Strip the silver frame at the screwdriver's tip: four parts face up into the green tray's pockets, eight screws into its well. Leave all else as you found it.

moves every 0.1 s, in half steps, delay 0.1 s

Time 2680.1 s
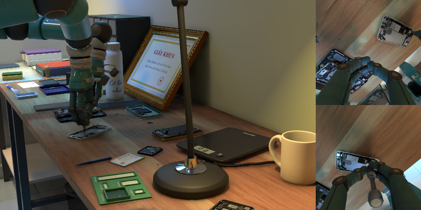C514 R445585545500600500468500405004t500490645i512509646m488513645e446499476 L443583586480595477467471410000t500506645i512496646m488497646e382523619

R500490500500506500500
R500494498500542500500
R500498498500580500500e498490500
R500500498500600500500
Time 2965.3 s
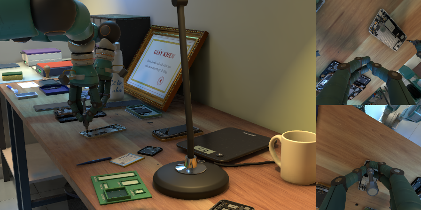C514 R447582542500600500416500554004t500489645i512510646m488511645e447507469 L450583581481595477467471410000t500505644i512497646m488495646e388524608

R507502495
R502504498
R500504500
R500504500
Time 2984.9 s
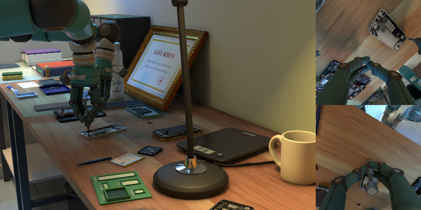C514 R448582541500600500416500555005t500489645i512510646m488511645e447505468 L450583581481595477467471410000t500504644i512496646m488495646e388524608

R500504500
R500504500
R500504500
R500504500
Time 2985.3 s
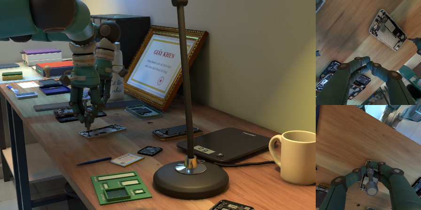C514 R448583541500600500417500555005t500489645i512510646m488511645e447506469 L450583581481595477467471410000t500504644i512496646m488495646e388524608

hold
Rt500519491i500486494
Rt500521489i500484492m500484492
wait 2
R500498498i500484493m500484493
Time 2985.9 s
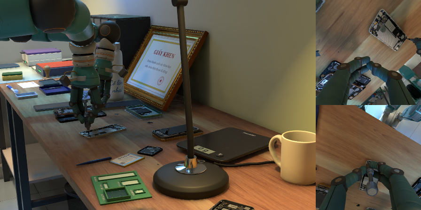C514 R448583541500600500417500555004t500489645i512510646m488511645e447506469 L450583581481595477467471410000t500504644i512496646m488495646e388524608

R500494498
R498494500
hold
R498500502
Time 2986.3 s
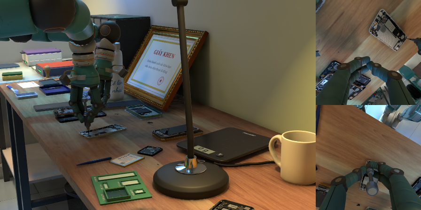C514 R447582541500600500417500555004t500489645i512510646m488511645e447506468 L450583581480595477467471410000t500504644i512496646m488495646e388524608

R500502502
R500504500
R500506500
hold
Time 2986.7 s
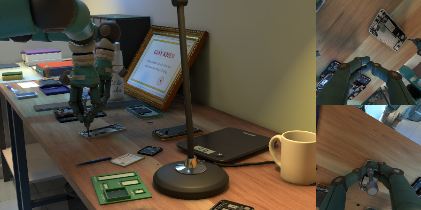C514 R447583541500600500417500555004t500489645i512510646m488511645e447506469 L450583581481595477467471410000t500504644i512496646m488495646e388524608

R500504500
hold
hold
R500498498
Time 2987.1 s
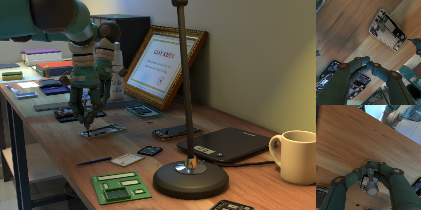C514 R447583541500600500417500555004t500489645i512510646m488511645e447506469 L450583581481595477467471410000t500504644i512496646m488495646e388524608

R500494498
hold
hold
R502498500
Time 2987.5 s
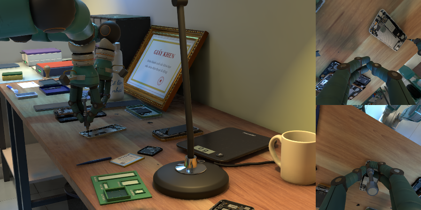C514 R447582541500600500417500555004t500489645i512510646m488511646e447506468 L450583581480595477467471410000t500504644i512496646m488495646e388524608

hold
R502502500
hold
R500504500
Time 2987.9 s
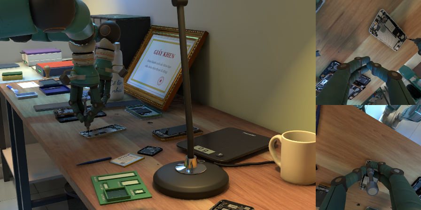C514 R448582541500600500417500555004t500489645i512510646m488511646e447506468 L450583581481595477467471410000t500504644i512496646m488495646e388524608

R500504500
R500506500
hold
hold
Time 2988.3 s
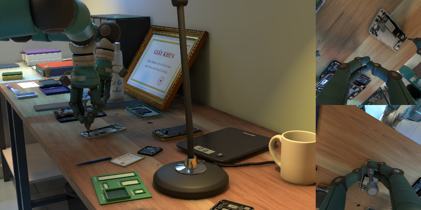C514 R448583541500600500417500555004t500489645i512510646m488511645e447506468 L450583581481595477467471410000t500504644i512496646m488495646e388524608

R500498498
R500494498
R498494500
R498498502
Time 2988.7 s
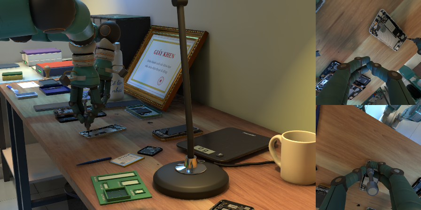C514 R448582541500600500417500555004t500489645i512510646m488511646e447506468 L450583581480595477467471410000t500504644i512496646m488495646e388524608

hold
R500504500
R500504500
R500504500
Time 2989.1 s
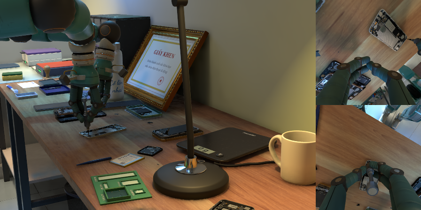C514 R447583541500600500417500555004t500489645i512510646m488511646e447506468 L450583581481595477467471410000t500504644i512496646m488495646e388524608

R500504500
R500504500
hold
hold
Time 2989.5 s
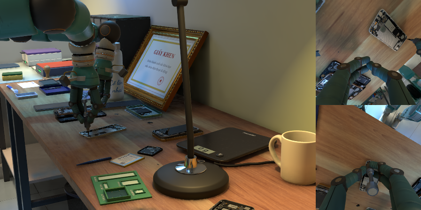C514 R447583541500600500417500555004t500489645i512510646m488511645e447506468 L450583581481595477467471410000t500504644i512496646m488495646e388524608

R500504500500476500500
R502504500500450500500e500498500
R502504500498430500500
R502504500498420500500
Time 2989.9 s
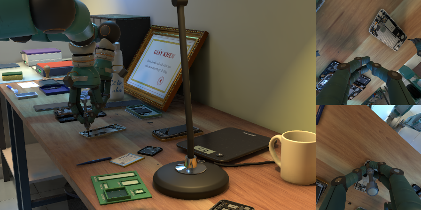C514 R448583541500600500404500527004t500489645i512510646m488511645e447506469 L450583581480595477467471410000t500504644i512496646m488495646e388524608

R502506502500414500500
R502506502500414500500e500502502
R502506502498414500500
R503506504498414500500
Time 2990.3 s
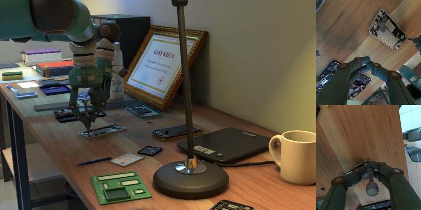C514 R448583541500600500404500474004t500489645i512510646m488511645e447507469 L450583581481595477467471410000t500504644i512496646m488495646e388524609

R501506504500412500500
R500506502500412500500e500502502
R500506502500414500500
R498506502498420500500
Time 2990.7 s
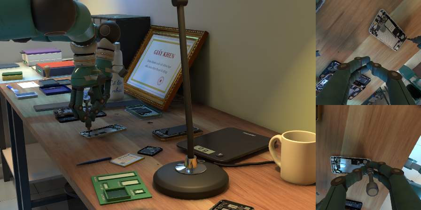C514 R448583542500600500444500417004t500489645i512510646m488511645e447507470 L450583581481595477467471410000t500504644i512496646m488495646e388524609

R498506502498448500500
R500506500500480500500
hold
hold
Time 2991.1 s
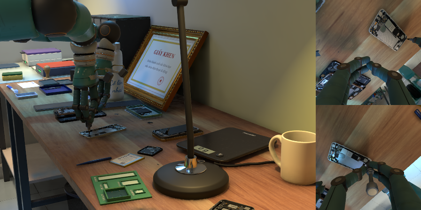C514 R448583543500600500464500407004t500489645i512510646m488511645e447508470 L450583581481595477467471410000t500504644i512496646m488495646e388524609

R500500500
R500496500
R500488500
R500482500500506500500
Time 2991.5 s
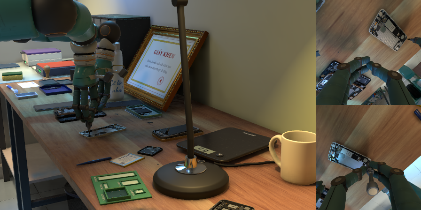C514 R448582543500600500464500407004t500489645i512510646m488511646e447508470 L450583581480595477467471410000t500504644i512496646m488495646e388524609

R500486498500542500500e498484500
R501494496500580500500
R501498496500598500500
R499502496500602500500
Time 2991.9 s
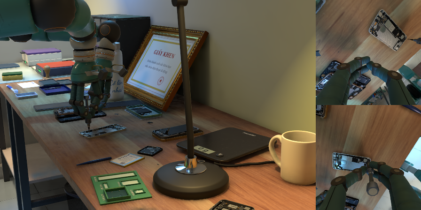C514 R448580542500600500432500427004t500489645i512510646m488511646e447505470 L450583581481595477467471410000t500504644i512496646m488495646e388524608

R500500498500604500500e499492496
R499500496500604500500
R497498496502602500500
R497500496500602500500e499496496
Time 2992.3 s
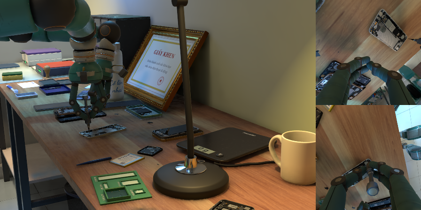C514 R448580541500600500400500495004t500489645i512510646m488511646e447505469 L450583581481595477467471410000t500504644i512496646m488495646e388524609

R498500498500602500500
R498500500500604500500e499490504
R496502499500604500500
R496500501500604500500
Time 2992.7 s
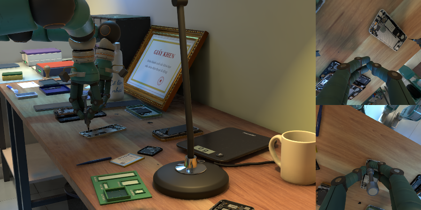C514 R447580541500600499430500572004t500489645i512510646m488511646e447503469 L450583581481595477467471410000t500504644i512496646m488495646e388524608

R496500501502602500500
R496500501502602500500e499490504
R496500501500604500500
R496498503500596500500
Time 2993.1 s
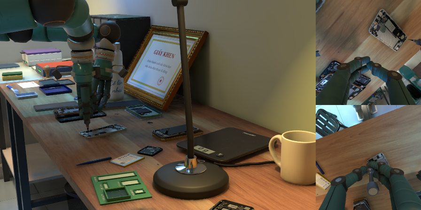C514 R447580541500600500499500600004t500489645i512510646m488511646e447502469 L450583581480595477467471410000t500504644i512496646m488495646e388524609

R498498502500560500500
R500500500500522500500
hold
R500500500
